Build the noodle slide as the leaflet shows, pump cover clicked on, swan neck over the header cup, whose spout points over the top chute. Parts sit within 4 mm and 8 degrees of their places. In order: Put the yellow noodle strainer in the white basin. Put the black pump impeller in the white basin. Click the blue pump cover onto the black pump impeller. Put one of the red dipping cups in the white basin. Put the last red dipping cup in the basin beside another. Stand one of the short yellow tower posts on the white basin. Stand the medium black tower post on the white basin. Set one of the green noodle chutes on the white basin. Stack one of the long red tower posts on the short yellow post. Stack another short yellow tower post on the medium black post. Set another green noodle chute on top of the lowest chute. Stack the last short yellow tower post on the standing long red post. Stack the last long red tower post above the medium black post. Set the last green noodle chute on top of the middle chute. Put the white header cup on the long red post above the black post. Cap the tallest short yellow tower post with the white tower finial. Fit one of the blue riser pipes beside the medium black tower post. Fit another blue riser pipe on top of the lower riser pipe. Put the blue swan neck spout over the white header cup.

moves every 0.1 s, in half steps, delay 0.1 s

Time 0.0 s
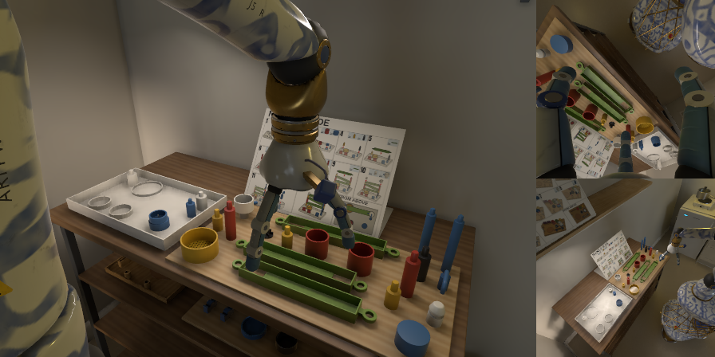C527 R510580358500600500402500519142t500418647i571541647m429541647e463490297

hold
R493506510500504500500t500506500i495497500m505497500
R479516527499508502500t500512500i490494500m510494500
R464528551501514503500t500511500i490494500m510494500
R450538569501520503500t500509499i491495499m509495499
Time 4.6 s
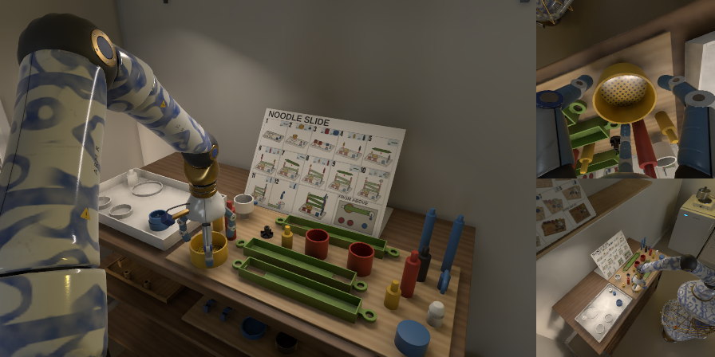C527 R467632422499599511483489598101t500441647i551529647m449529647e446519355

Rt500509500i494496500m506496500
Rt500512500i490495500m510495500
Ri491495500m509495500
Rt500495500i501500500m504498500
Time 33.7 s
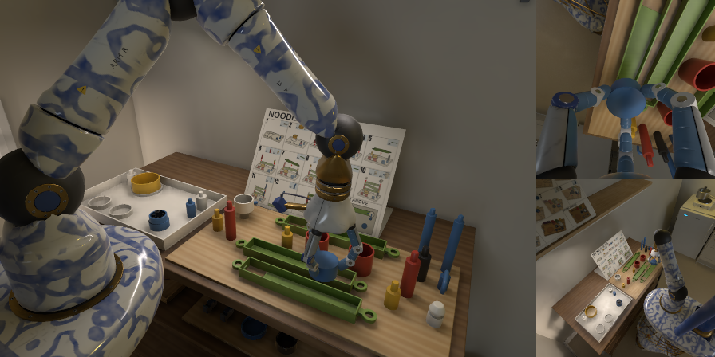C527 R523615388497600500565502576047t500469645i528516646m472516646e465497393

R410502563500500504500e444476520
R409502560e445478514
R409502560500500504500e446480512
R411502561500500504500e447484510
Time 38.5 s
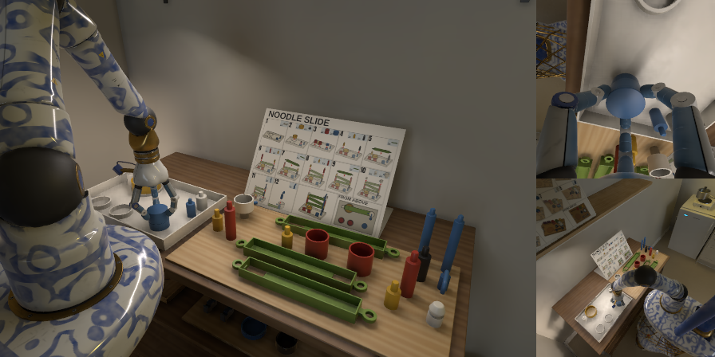C527 R427630455502600500566498575047t500468646i527515645m472516646e404500414

R500524500t500529487i467481481m535480480
R500522500
hold
R500516500
R500510500
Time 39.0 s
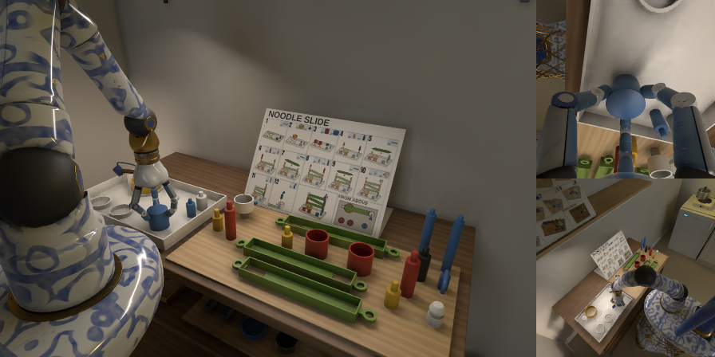C527 R427630455502600500566498576047t500469645i527516644m472516645e405500415

R500504500
R500500500
R500498500
R500496500
hold
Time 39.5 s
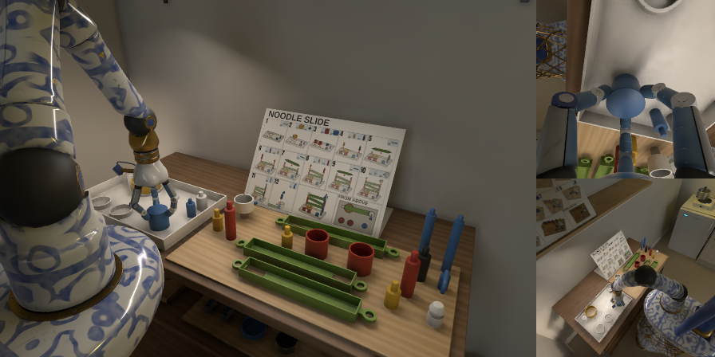C527 R427630455502600500566499575047t500469645i527516645m472516646e404500414

hold
Rt500515495i482489493m519489492
Rt500500499i499500500m501500500
Rt500499500i501500500m499500500
Rt500499500i501501500m499501500
R500498500t500499500i501501500m499501500
Rt500498500i501501500m499501500
Rt500494500i505503500m495503500
hold
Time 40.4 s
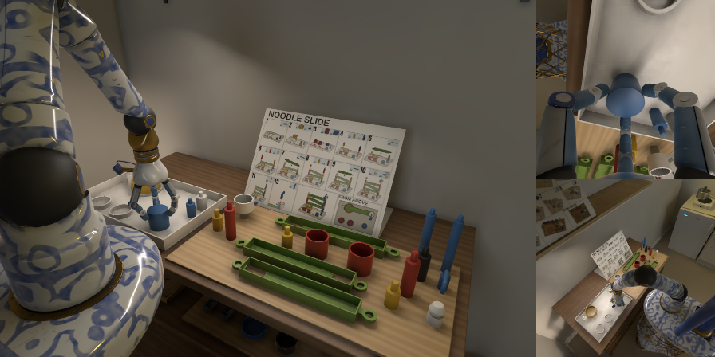C527 R427629455502600500566498576057t500463646i531518646m468518647e404499413

Ri504502501
Rt500498501
Ri502501501
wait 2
R500480500
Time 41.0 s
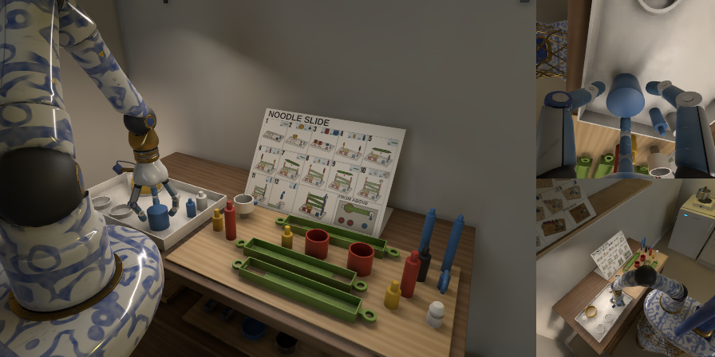C527 R427629455502600500566498576066t500459647i535521647m465520646e404499414

R502458501
R504438497
R508428498
R527418492
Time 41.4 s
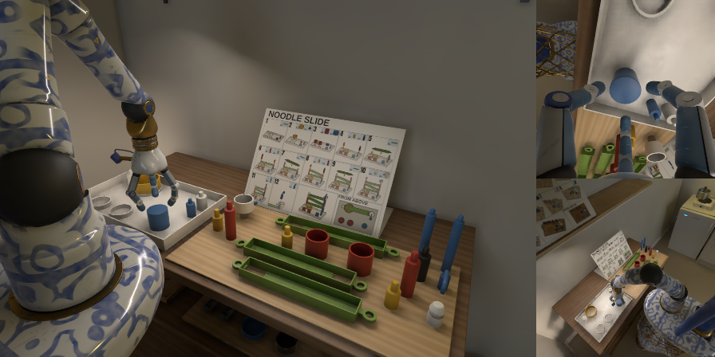C527 R427619455502600500565498576066t500459647i536521647m464520646e404495408

R550418486
R575438479e530474464
R594464473e536486483
R602486470499498502500e541494499
